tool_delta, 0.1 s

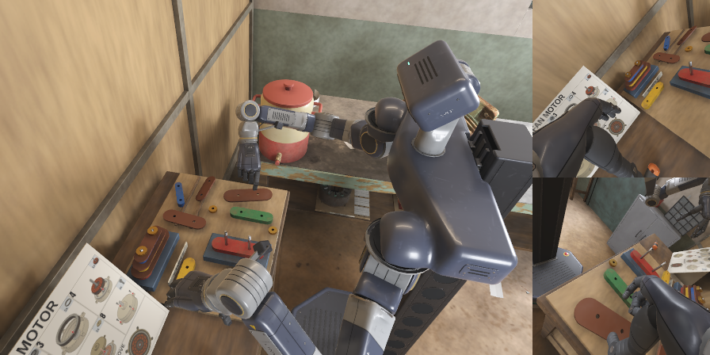R -10 828 854, 0 100 0, 10 0 -100, 40, tips 15 9 116, 15 85 117, 6 44 74, -10 40 66, -22 39 60. L -102 695 341, 0 100 0, 85 0 -52, 96, tips 15 12 123, 21 -106 124, 4 -106 125, -13 -107 122, -28 -104 102. Base. Camera 912, 3 69 73, 100 -4 0

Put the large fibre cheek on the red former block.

R500500502500500500499t500500501i500500500m500500501r500500501l501500500 L500500500 B500500500
